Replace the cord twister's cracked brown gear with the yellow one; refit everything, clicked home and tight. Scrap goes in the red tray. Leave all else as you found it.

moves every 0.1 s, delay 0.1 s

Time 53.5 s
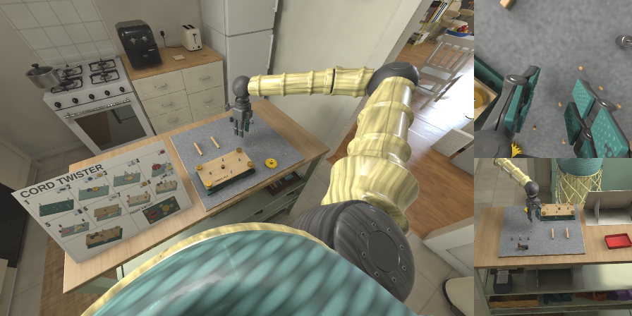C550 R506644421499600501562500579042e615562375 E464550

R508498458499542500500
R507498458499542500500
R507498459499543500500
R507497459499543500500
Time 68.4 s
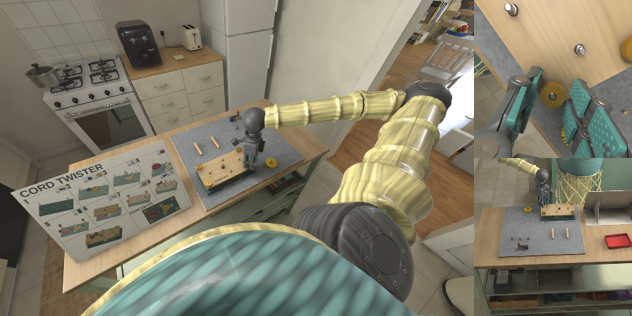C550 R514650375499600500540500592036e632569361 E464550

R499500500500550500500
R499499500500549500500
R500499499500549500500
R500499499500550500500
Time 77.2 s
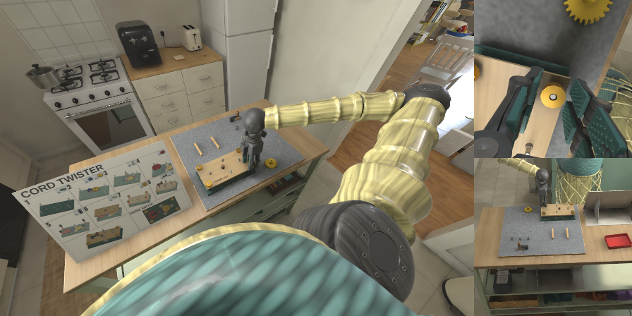C550 R514650375499600500546501411031e633571361 E464550

hold
R500500500500499500500
R500500500500483500500
R500500500500463500500
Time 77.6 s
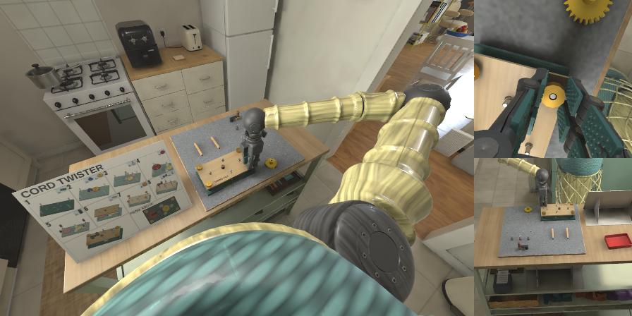C550 R514650375499600500550501413023e633571361 E464550

R500500500500453500500
R500500500500450500500
R500500500500450500500
R500500500500451500500
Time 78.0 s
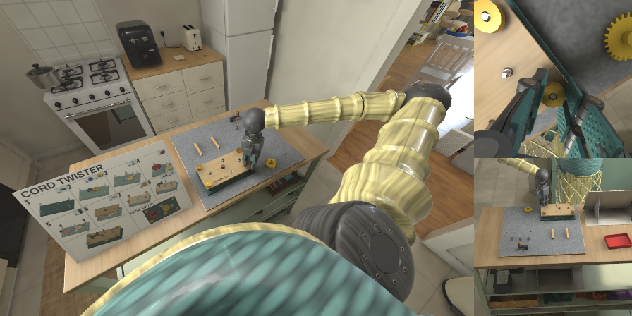C550 R514650375499600500594501467023e633570361 E464550

R500500500500451500500
R500500500500450500500
R500500500500450500500e499503501
R500500500500451500500
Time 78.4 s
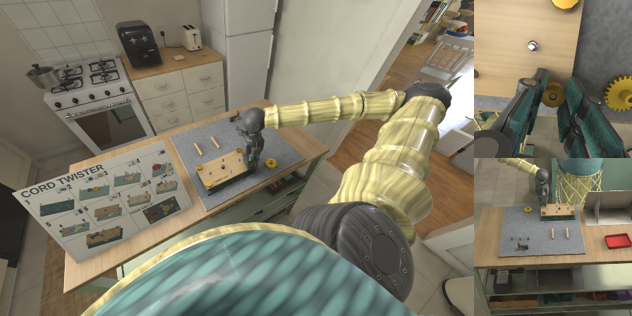C550 R514650375499600500591501541023e632570361 E464550

R500500500500451500500
R500500500500450500500
R500500500500450500500
R500500500500450500500
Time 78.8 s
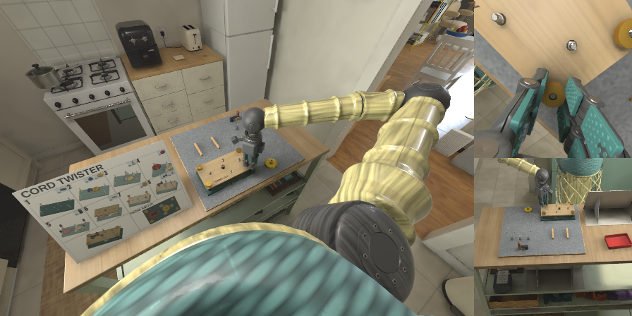C550 R514650375499600500538500593023e632570361 E464550

R500500500500451500500
R500500500500451500500
R500500500500450500500
R500500500500450500500
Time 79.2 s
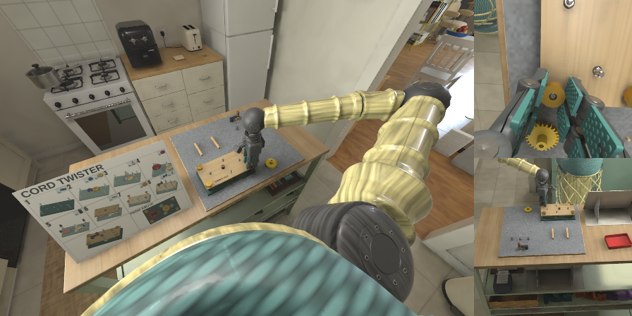C550 R514650375500600500464500593023e632570361 E464550

R500500500500450500500
R500500500500451500500e501504500
R500500500500451500500
R500500500500450500500
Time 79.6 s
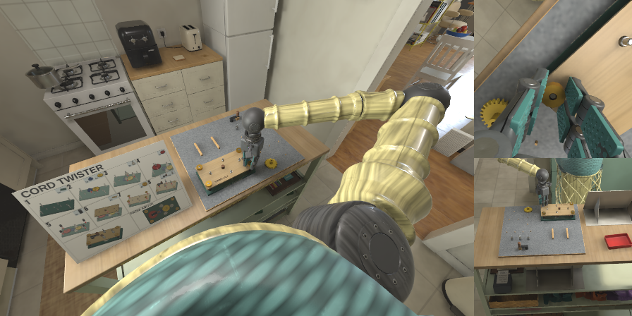C550 R514650375499600501410499543023e632570361 E464550

R500500500500450500500
R500500500500450500500
R500500500500451500500
R500500500500451500500
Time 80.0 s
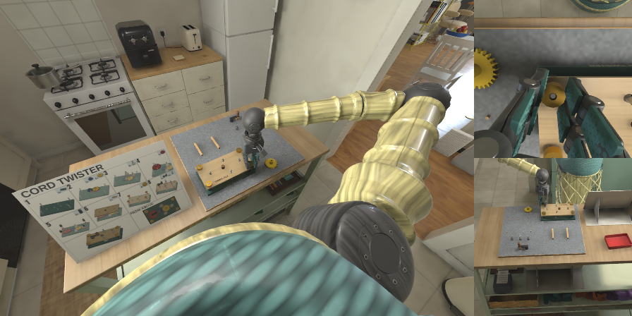C550 R514650375499600501405500469023e632570361 E464550

R500500500500450500500
R500500500500457500500
R500500500500475500500
R500500500500492500513
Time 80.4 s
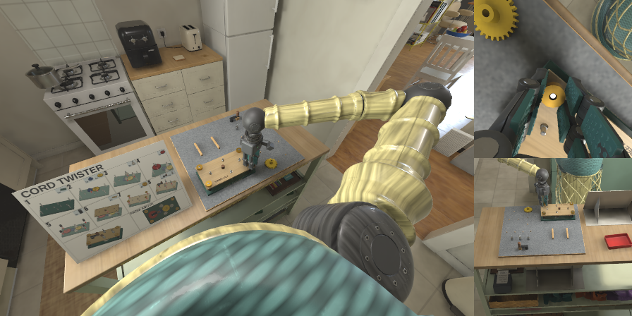C550 R514650375499600501445500417023e632570361 E464550

hold
hold
hold
R499500499500507500500
